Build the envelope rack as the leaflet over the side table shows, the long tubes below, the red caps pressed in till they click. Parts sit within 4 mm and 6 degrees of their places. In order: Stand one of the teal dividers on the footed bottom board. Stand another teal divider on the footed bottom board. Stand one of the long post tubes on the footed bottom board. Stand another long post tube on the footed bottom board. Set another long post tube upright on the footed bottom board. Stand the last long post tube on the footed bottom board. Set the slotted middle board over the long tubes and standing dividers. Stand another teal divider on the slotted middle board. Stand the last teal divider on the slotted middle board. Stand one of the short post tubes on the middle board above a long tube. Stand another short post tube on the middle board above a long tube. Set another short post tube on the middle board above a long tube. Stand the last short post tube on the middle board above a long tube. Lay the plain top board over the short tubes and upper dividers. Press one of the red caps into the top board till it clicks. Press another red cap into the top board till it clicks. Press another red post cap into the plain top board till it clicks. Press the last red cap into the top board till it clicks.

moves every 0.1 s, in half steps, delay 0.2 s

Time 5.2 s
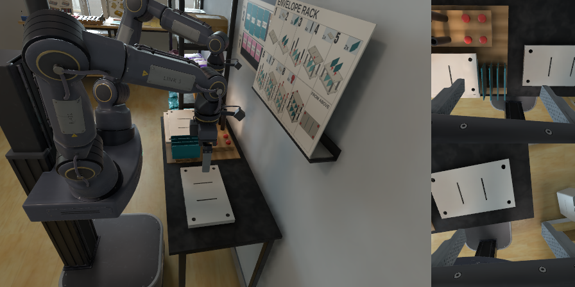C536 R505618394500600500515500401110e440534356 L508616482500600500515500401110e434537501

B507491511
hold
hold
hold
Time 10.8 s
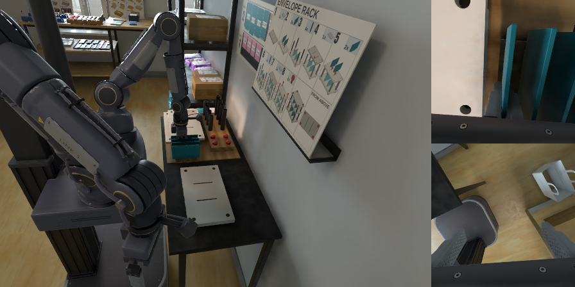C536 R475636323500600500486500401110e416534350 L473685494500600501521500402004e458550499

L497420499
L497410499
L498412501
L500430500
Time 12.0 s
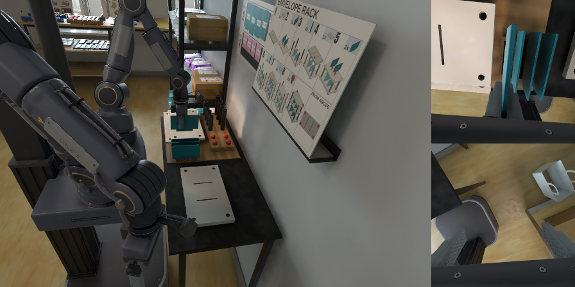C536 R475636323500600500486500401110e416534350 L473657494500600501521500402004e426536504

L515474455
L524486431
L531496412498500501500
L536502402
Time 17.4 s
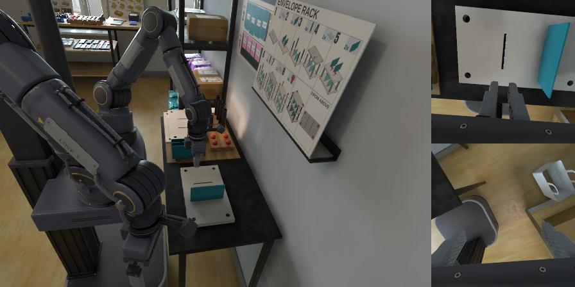C536 R475636322500600500486500401110e416534350 L493659434501600500520500402015e456544474

L458502598
L459502600
L459502600
L459502600
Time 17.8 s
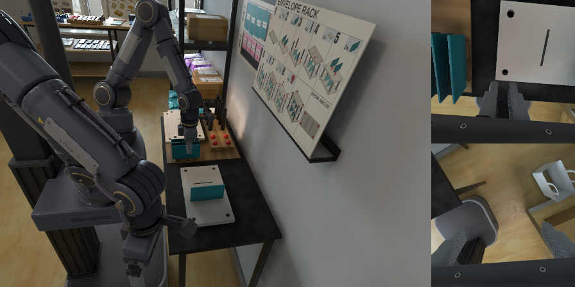C536 R475636322500600500486500401110e416534350 L485660455501600500520500402015e447540486

L459502595
L463508588
L469516573
L481522544
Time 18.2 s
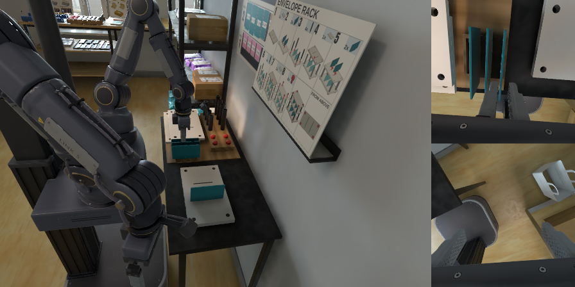C536 R475636323500600500486500401110e416534350 L476661476501600500520500402015e437537498

L490524522
L496516508
hold
hold
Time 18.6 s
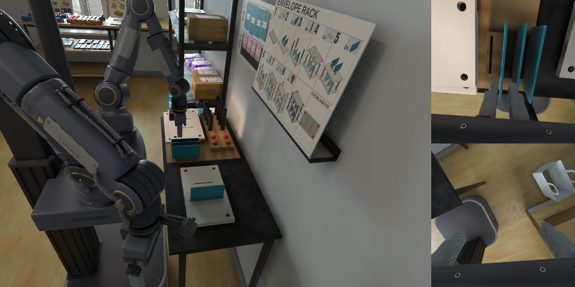C536 R475636323500600500486500401110e416534350 L472665487500600500520500402015e436538502

hold
L500514500
L503532501
L504550501
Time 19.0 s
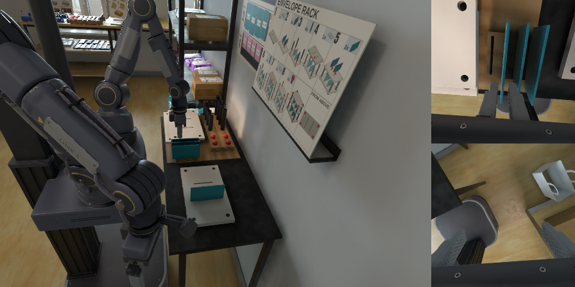C536 R475636323500600500486500401110e416534350 L472666487500600500520500402015e437538502

L507558502
L505560503
L505556503
L503544501500500500500
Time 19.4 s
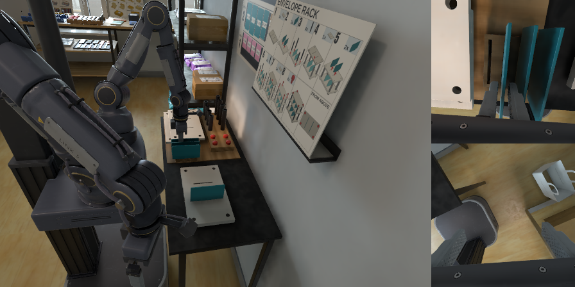C536 R475636323500600500486500401110e416534350 L473679487500600500520500402015e452545498

L503530501
L500514500
hold
hold
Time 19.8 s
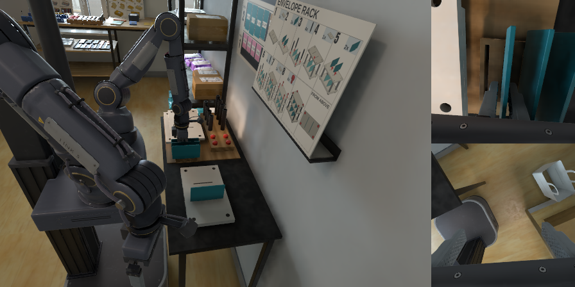C536 R475636323500600500486500401110e416534350 L474686487500600500520500402015e461551495

hold
L498498501500500500486
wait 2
L498500501
hold
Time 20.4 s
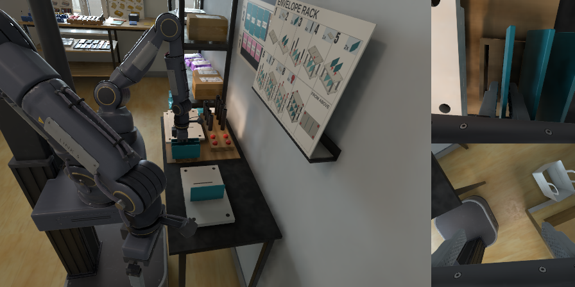C536 R475636323500600500486500401110e416534350 L474686487500600500520500402004e460550495

hold
L498490501
L498472501
L498446501e439466532
L498420501
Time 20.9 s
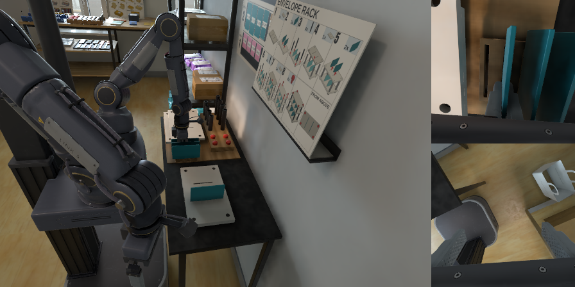C536 R475636323500600500486500401110e416534350 L474684487500600500520500402004e458549496

L498410501
L498414501
L500428500
L500448500
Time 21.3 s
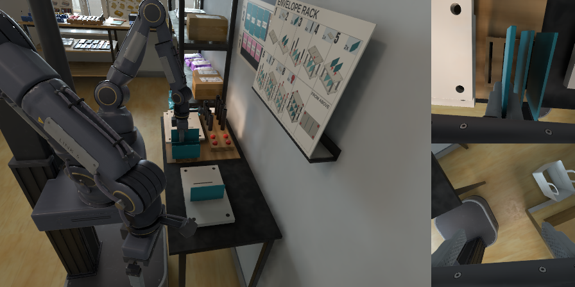C536 R475636323500600500486500401110e416534350 L474670487500600500520500402004e443541502

L497470499
hold
L500498500
hold
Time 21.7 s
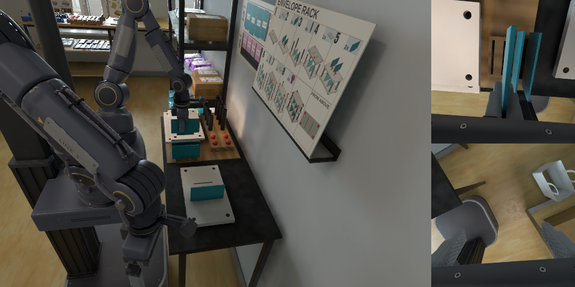C536 R475636323500600500486500401110e416534350 L474658487500600500520500402004e431537504

hold
L499482498
L502464493
L508464479
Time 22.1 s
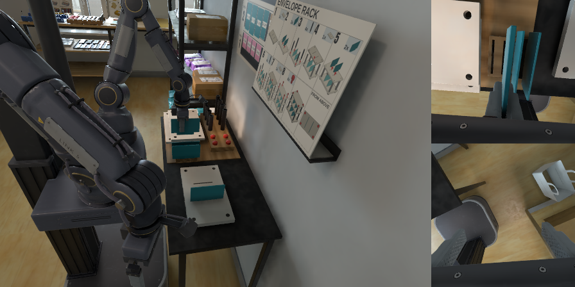C536 R475636323500600500486500401110e416534350 L474658487500600500520500402004e431537504

L515474462
L525486440
L534496422
L538506414
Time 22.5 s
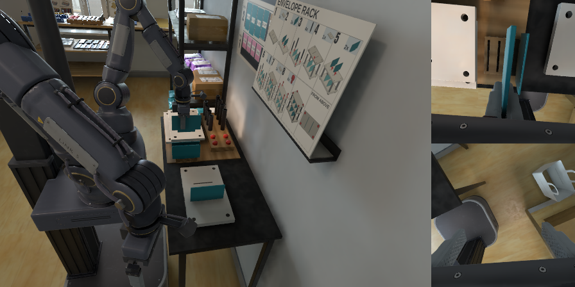C536 R475636323500600500486500401110e416534350 L477651481500600500520500402004e429536501

L538514414
L539520412
L539526412
L538530414
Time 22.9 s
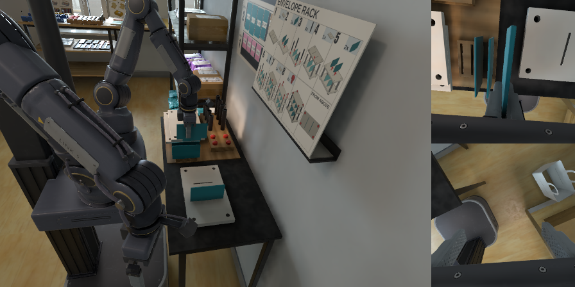C536 R475636322500600500486500401110e416534350 L484653465500600501520501402004e439537495

L536532415499498498500
L536534415
L534538422
L525548441
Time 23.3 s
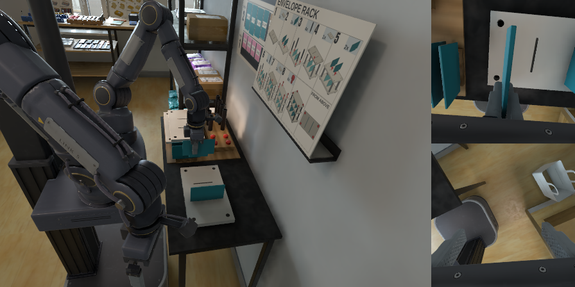C536 R475636322500600500486500401110e416534350 L493660444500600501521501402004e457545478

L514554464
L506546486
L501534496
L498516501
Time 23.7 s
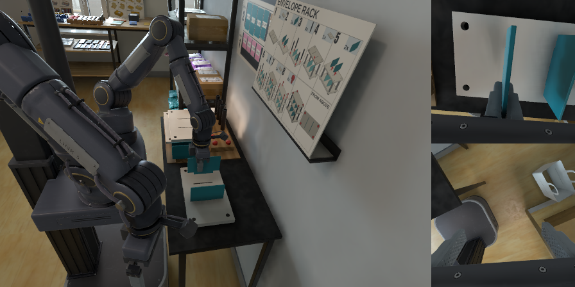C536 R475636322500600500486500401110e416534350 L498671432500600501521501402004e465552468

hold
L499498503
hold
hold
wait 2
